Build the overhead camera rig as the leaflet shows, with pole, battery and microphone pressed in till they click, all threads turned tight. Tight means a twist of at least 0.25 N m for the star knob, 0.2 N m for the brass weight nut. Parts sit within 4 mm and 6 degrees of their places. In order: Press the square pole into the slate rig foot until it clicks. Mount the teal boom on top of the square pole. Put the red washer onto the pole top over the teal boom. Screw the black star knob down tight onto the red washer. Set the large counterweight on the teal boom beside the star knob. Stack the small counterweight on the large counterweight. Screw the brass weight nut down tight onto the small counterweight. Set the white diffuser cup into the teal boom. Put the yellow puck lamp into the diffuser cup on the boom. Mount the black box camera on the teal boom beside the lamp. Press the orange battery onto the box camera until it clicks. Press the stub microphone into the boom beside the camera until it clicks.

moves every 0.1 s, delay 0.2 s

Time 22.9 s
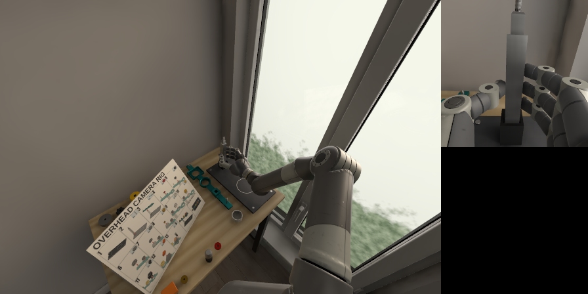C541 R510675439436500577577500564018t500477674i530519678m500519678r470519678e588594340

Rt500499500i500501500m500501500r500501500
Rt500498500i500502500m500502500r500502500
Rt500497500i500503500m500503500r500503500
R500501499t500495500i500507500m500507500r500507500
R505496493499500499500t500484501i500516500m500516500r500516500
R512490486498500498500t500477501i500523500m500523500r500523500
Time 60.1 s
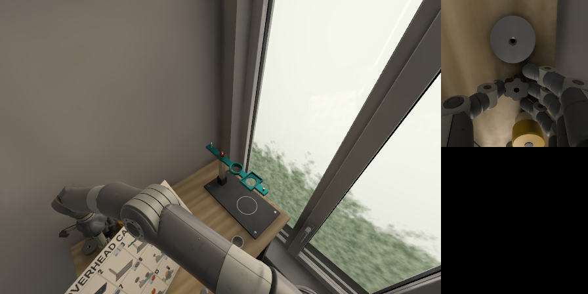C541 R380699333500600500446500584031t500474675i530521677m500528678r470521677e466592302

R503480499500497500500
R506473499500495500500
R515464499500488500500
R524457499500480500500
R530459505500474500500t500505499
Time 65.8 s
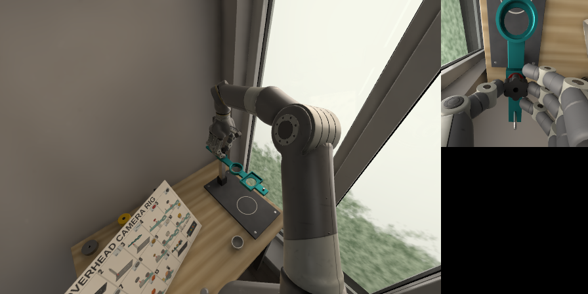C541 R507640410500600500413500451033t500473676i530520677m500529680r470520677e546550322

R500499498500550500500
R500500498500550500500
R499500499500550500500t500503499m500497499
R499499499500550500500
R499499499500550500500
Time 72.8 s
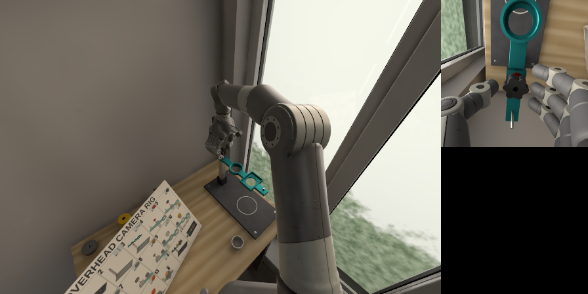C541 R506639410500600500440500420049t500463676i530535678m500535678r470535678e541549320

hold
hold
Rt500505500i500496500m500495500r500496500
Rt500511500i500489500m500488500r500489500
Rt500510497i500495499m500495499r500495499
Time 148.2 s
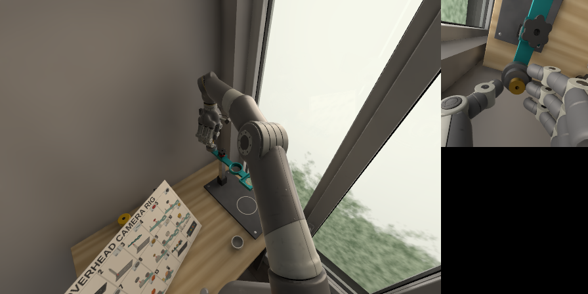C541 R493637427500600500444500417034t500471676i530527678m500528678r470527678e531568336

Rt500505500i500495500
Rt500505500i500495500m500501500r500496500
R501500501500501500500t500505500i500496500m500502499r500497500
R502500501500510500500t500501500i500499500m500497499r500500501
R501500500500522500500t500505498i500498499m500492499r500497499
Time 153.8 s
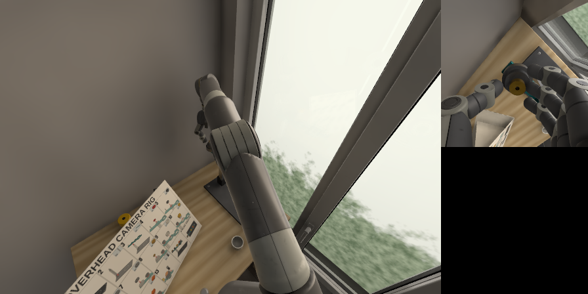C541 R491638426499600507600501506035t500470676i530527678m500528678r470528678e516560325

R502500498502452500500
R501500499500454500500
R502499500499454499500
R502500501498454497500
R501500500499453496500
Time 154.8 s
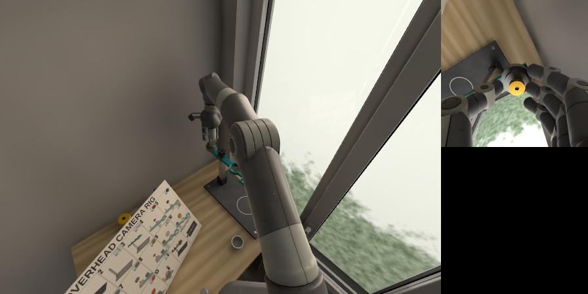C541 R493638425498600499465500594035t500470676i530527678m500528678r470528678e525565332

R501500501500450500500
R501499501500451500500
R500500502500451500500
R500500502500451500500
R500500502500452500500
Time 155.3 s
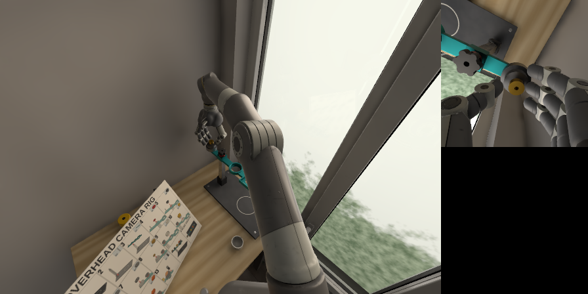C541 R493637426500600500406500534035t500470676i530527678m500528678r470528678e527566333

R500500501501452500500
R500500501501452500500
R499500501500456500500
R499500501500464500500
R500500501500475500500
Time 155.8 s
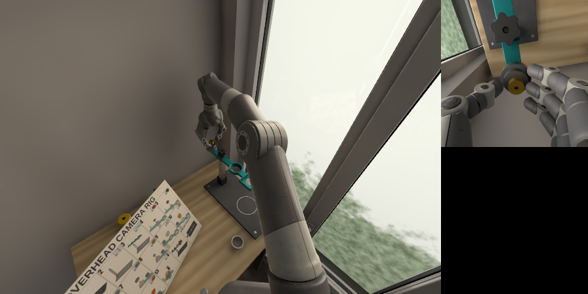C541 R493637427500600500422500438035t500470676i530527678m500528678r470528678e530568335

R501499500500489500500
hold
R499500500
hold
R500500500t500507500i500493500m500492500r500493500
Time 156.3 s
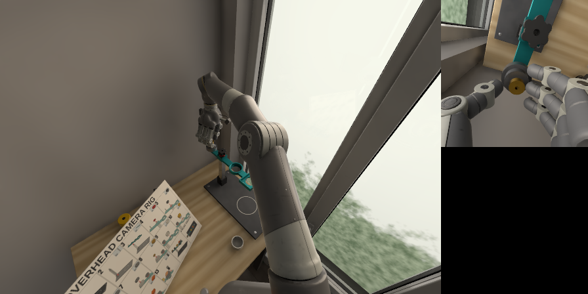C541 R493637427500600500444500417035t500470676i530527678m500528678r470528678e531568335

Rt500501500i500500501m500499500r500499500
Rt500507498i500497499m500496499r500496499
Rt500512496i500495498m500494497r500495498
R500500500500506500500t500517494i500492497m500490497r500492497
R501500500500517500500i500493498
R501499499500529500500t500512496i500493499m500488497r500493499
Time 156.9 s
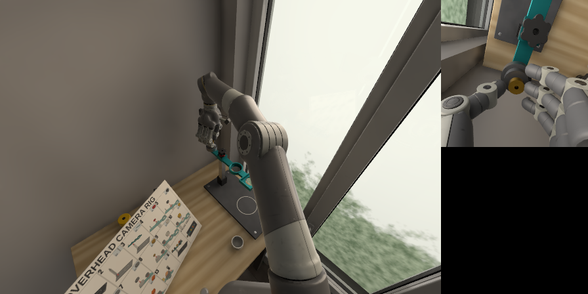C541 R493638427500600500443500418022t500479674i530522677m500524678r470522677e530568335

R501500498500539500500m500487496
R500500498500546500500m500485496r500496500
R500500498500548500500t500511497i500497500r500497500
R499500498500549500500m500484496
R499500498499549500500e498500498
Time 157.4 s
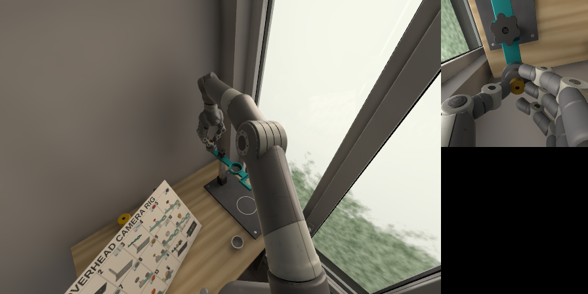C541 R493637426500600500404500472019t500483673i530514675m500525678r470514675e528566334

R499501498499548500500t500513495i500498499m500483495r500498499
R498502498500549500500i500498499r500498499
R498501498500550500500m500482494
R498501499500550501500
R498502500499550502500i500499500r500499500
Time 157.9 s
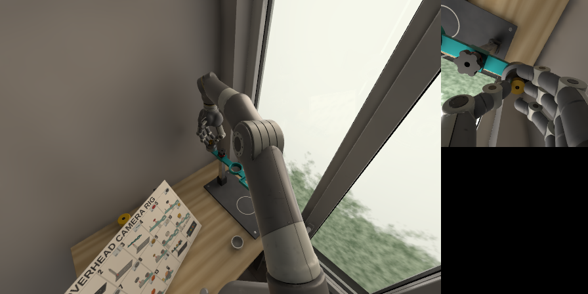C541 R493637425501600500421500561018t500483674i530511675m500525679r470511675e526565333

R498502500499550504500
R498502500499550505500
R499502500500549505500
R499502500501548505500
R498502500502547504500
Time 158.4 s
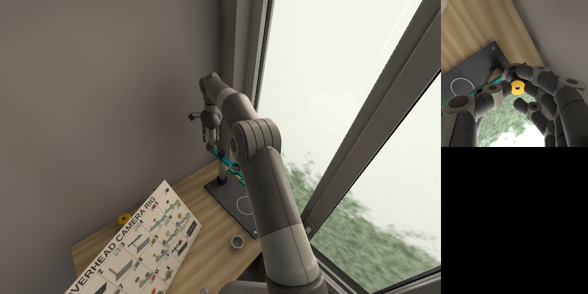C541 R492637425495600500496500600018t500484673i530510675m500525679r470510674e525564331

R498502501501547503500t500511496m500480494
R498502501500546501500
R498502501500547500500
R499502502498549499500
R499502502496552498500
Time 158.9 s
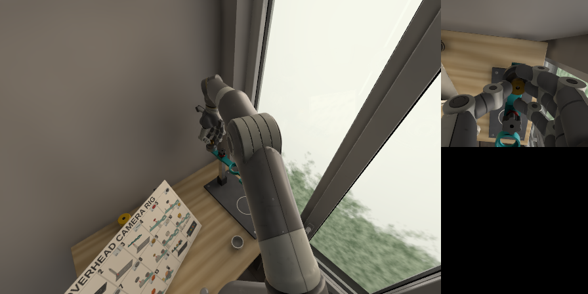C541 R491637425493599508581501558018t500485673i530510675m500526679r470510674e520558324

R499503503494554499500
R500503503494555500500
R501503502495556501500t500509498m500479493
R501503502497556501500
R501503501498554501500t500508498r500500501
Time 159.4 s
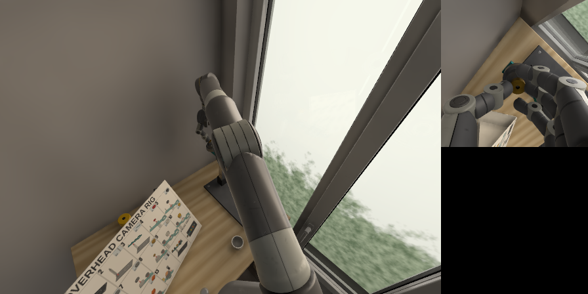C541 R491637427500600502592501461017t500485673i530510675m500526680r470510674e513567329

R502503500499554500500t500506498i500501501m500483494r500501501
R502504500499554500500t500504499i500502502m500484495r500502502
R501504500499553500500t500502499i500503501m500486495r500503501
R501504499499545500500t500500501i500503501m500487496r500504501
R500504499499534500500t500499501i500503501m500488496
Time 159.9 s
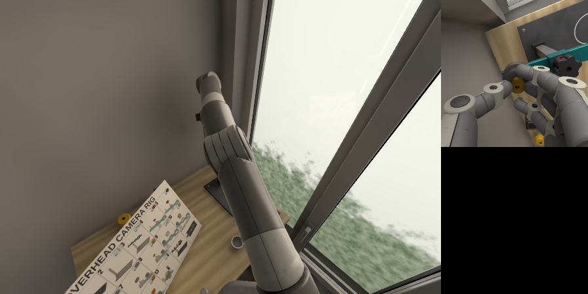C541 R492637427499600501513501401018t500484674i530512676m500525680r470511676e509570330

R500503500499521500500t500501500m500486496
R500503500499508500500t500505498i500501500m500486495r500499500
Ri500499500r500499500
Rt500508498m500486496r500498500
Rt500508497i500498499
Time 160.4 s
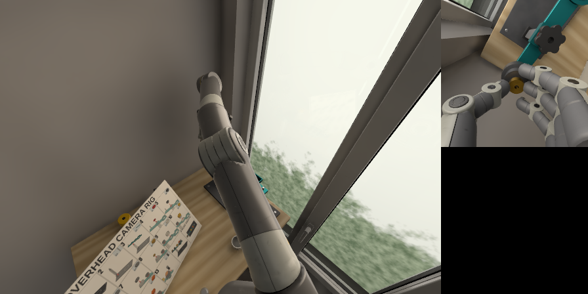C541 R492637427500600500468500405020t500481675i530515677m500524679r470514677e507571329

Rt500504499i500499500m500494499
Rt500499500i500501500m500500499r500501500
R499502500500491500500t500498500i500503500m500501499r500503500
R499502500500479500500t500496500i500505500m500503499r500505500
R499502500500465500500t500496500i500506500m500504500r500506500
R499500500500454500500t500491500i500510501m500507500r500510501
R499499500500448500500i500509501m500503500r500510501
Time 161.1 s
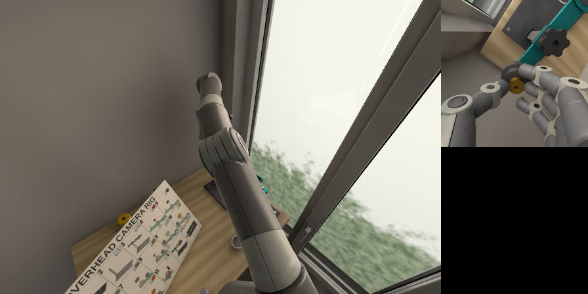C541 R492638427500600500490500400025t500478676i530516676m500526679r470516676e508571329

R499499500500447500500t500494500i500507501m500499499
R499500499501446499500i500504501
R499500498502445499500r500502501
R498500497503445499500
R500499497505445499500m500499500
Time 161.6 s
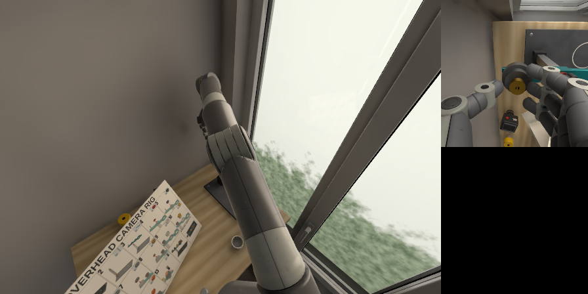C541 R491638427500600501579500438035t500470676i530526678m500529678r470526678e512568329

R501500497506445499500
R501499497505446500500
R501500498504449501500
R502500499502451501500
R502499499501453500500
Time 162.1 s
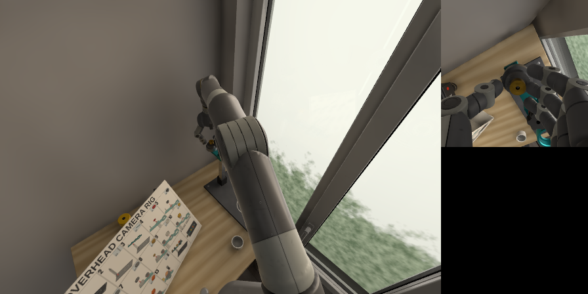C541 R491638426496600509593500537035t500470676i530527678m500528678r470527678e519558324

R502500500499454499500
R502500500498454498500
R501501500498453497500
R501500500499452495500
R501500500500452495500
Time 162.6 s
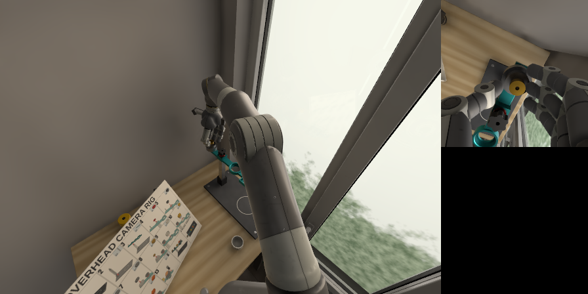C541 R492638425492600502528500596034t500470676i530527678m500528678r470527678e525562329

R500500500501451496500
R501500501501449497500
R502500501501449498500
R502500501501450499500
R501500501500450500500
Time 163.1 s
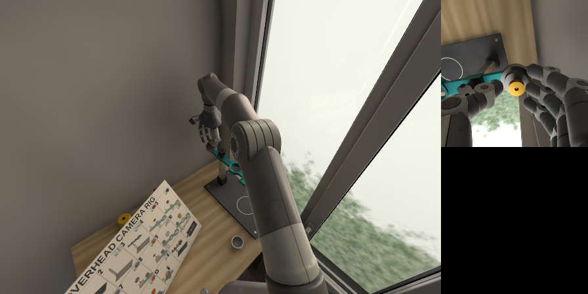C541 R492638425499600500446500584034t500470676i530527678m500528678r470527678e525565332

R501500501500451500500
R500501502500452500500
R500500502500452500500
R500500502500452500500
R500499501500452500500
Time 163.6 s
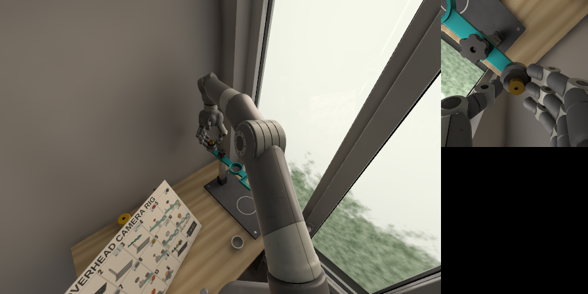C541 R493638426500600500400500505034t500470676i530527678m500528678r470527678e528566334

R499499501500453500500
R499500501501460500500
R499501501501470500500
R500500500500484500500
R500500500500495500500
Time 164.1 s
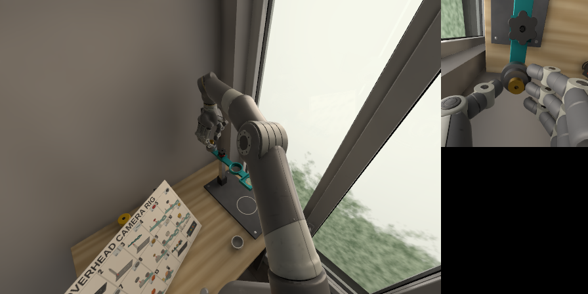C541 R493638427500600501437500423034t500470676i530527678m500528678r470527678e531568335

R500500500
hold
Rt500503500i500496500m500496500r500495500
R501500500499500500500t500510500i500495500m500490500r500494500
hold
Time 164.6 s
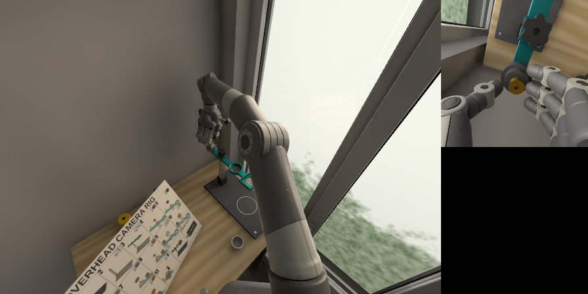C541 R493638427500600501444500417034t500470676i530527678m500528678r470527678e531568335

Rt500504500i500495500m500501500r500494500
R501500500500503499500t500504500i500495500
R502500500500513499500t500501500i500499500m500498499r500499500
R501500500500524500500t500507498i500498499m500492499r500497499
R500499499500536500500t500513495i500496498m500488497r500494497
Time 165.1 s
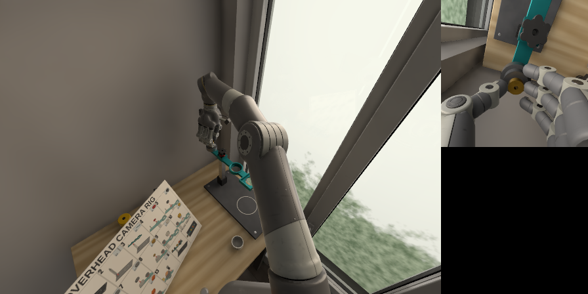C541 R493638427500600500440500420025t500478676i530520678m500526678r470519678e530568336

R501500499500544500500t500518492i500492497m500486496r500491496
R501500498500548500500t500516493i500494498
R500499498500549500500t500516494i500495499m500484496r500495499
R499500498500548500500t500514494m500483495
R499500498500548500500m500482495
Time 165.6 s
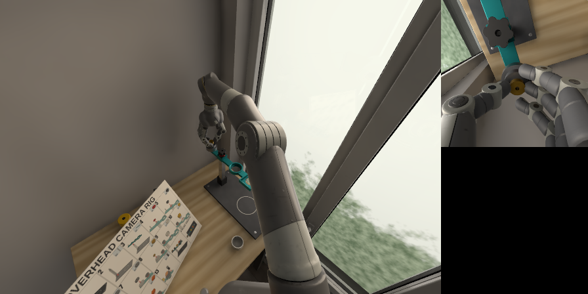C541 R493638426500600500401500484019t500483674i530513675m500525679r470511675e528567334

R498500498500549500500t500514495i500498500m500481494r500499500
R498500499500549500500
R498500499500548500500t500511496i500501500m500483495r500501500
R498501499499549501500t500509497m500485496r500502501
R499501499499550503500t500507497i500503501m500487496r500503501
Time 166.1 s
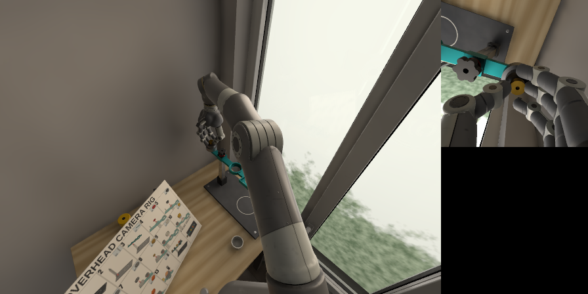C541 R493638425500600500428500569019t500483675i530510675m500525679r470509675e525565332

R499500500499550504500t500506498i500503501r500503501
R499500500500548505500t500505498i500503501m500487496e504491494
R499501500501546505500m500486496r500502501
R499500500501547504500t500507498
R499500500501547503500t500509497i500499500m500485496r500499500
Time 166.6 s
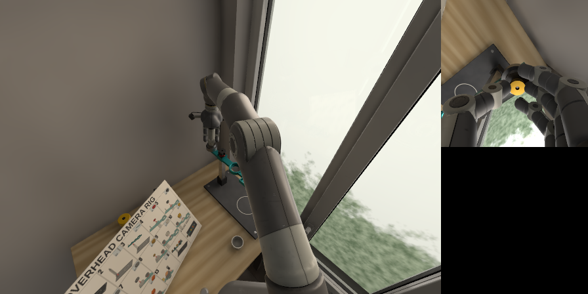C541 R492638425493600502513499599020t500482675i530514676m500525679r470512676e525561329

R499500500501546502500
R499500500501546501500
R498501501499548500500t500508498m500486496
R499501501497551499500t500506498i500501500m500487496r500501500
R499501502495553499500t500504499i500502501
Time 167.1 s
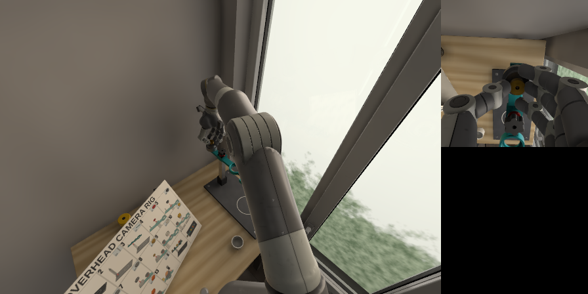C541 R492637425493599509580500560020t500482675i530514676m500525680r470512676e521557324

R500501503494555499500t500503499i500503501m500488497r500502501
R500501502494556500500t500502499m500489497r500502501
R500501502496556501500r500502501
R501501501498555502500t500503499m500490497
R501501501499554501500t500504499m500489496
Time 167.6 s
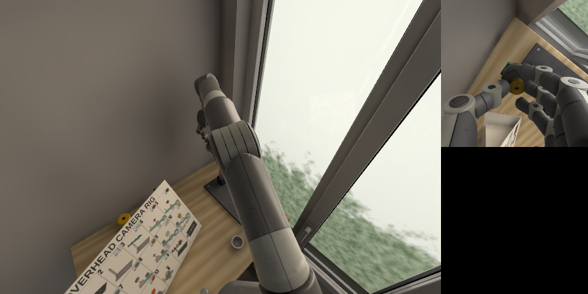C541 R491637426501600502588500453021t500481676i530516677m500524680r470514677e512568329

R501500501499553500500t500507498i500499500m500488496r500499500
R501501500499553500500
R501500500500551500500
R501500500500541500500
R501501499500530500500t500505498m500489496
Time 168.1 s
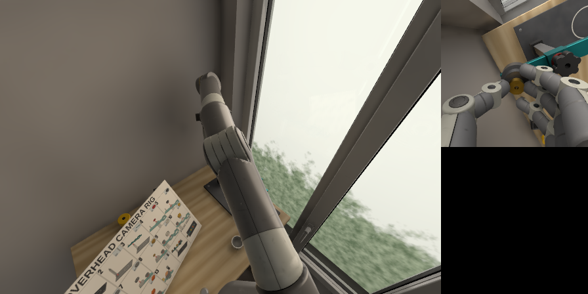C541 R492637427500600500505500400020t500481676i530516677m500524679r470514677e508571330

R501501500500516500500i500501500r500501500
R500500500t500504499m500490497
hold
Rt500506499m500489497
Rt500505499i500499500m500492498r500499500
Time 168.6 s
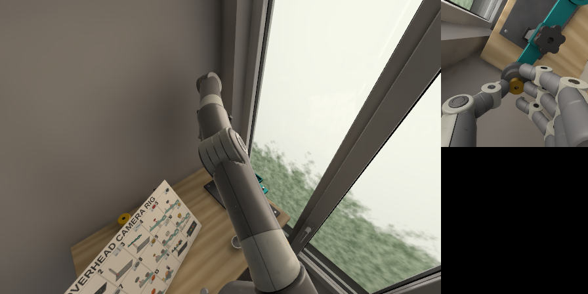C541 R493638427500600500468500405020t500480676i530516677m500524679r470514677e507572329

Rt500502499m500498499r500499500
R500501500500497500500t500499500i500501500m500501500r500501500
R499501500500487500500t500497500i500503500m500502500r500503500
R499500500500474500500t500496500i500505500m500503500r500505500
R499500500500461500500t500495499i500506500m500504499r500506500
R499499500500451500500t500492500i500508501m500505499r500510501
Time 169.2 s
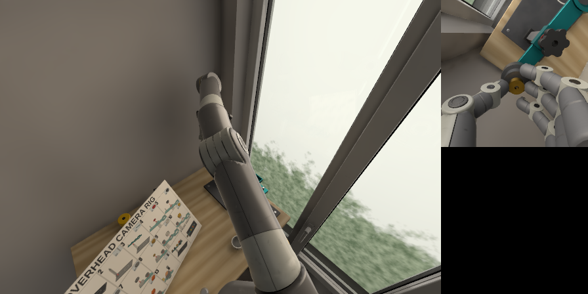C541 R492638427500600500489500401025t500478676i530518677m500526680r470516677e508571329

R499499499500447500500i500507501m500501499r500509501
R498499499500447500500i500505501m500499499
R499500499501446499500t500498500r500504500
R499500498502445499500i500502500r500502500
R499499497504445499500m500499500
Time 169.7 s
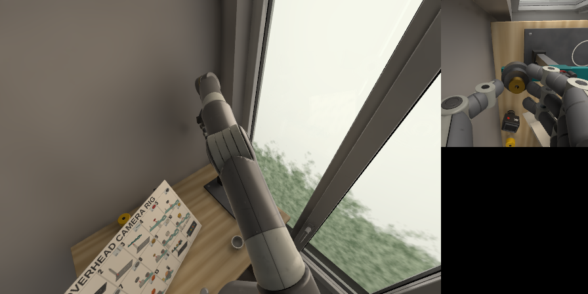C541 R492638427501600500570500428035t500471676i530526678m500529678r470526678e511570330

R501499497505445499500
R501500497506445500500
R501500497505447501500
R502499498503450501500
R502499499502452501500
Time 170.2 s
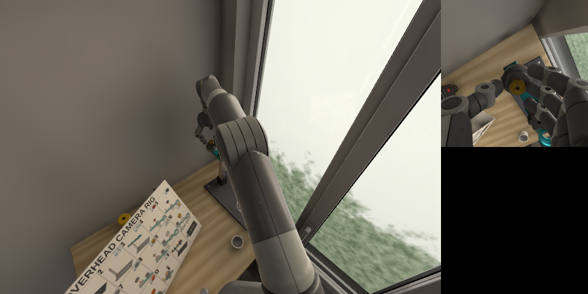C541 R491638425497600509597500526034t500471676i530527678m500528678r470527678e516560325

R502500500500453500500
R502500500499453498500
R501500500499454497500
R501501500499453496500
R501500500499452495500
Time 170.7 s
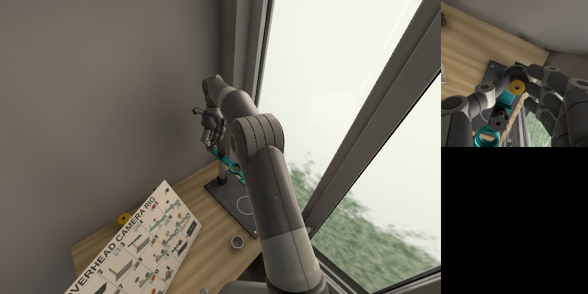C541 R492638425492600503530499595034t500471676i530528678m500528678r470527678e525560328

R501500500500451495500
R501500501501450496500
R502500500501450497500
R502500501500451499500
R501500501500451500500
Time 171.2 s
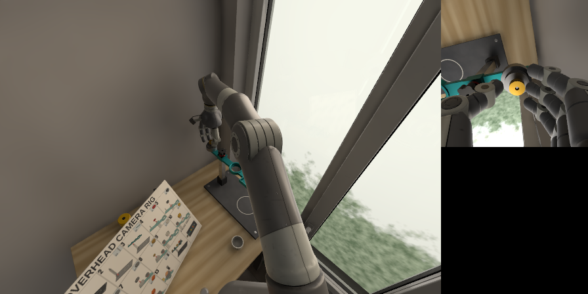C541 R493638425499600500440499580034t500470676i530528678m500528678r470527678e526564332

R501500502500452500500
R501500501500452500500
R500500502500451500500
R500500502501452500500
R500500501501452500500
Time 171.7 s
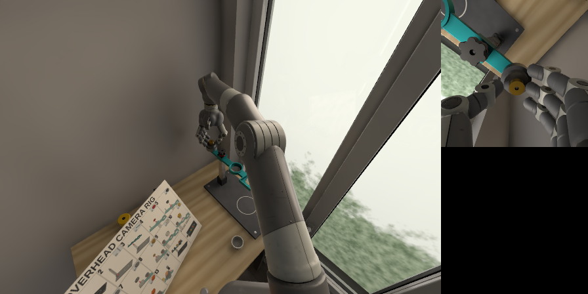C541 R493638426499600499400499509034t500470676i530528678m500528678r470527678e528566334

R499499501500451500500
R499500501500455500500
R499501501500463500500
R500500501500474500500
R499499500500488500500
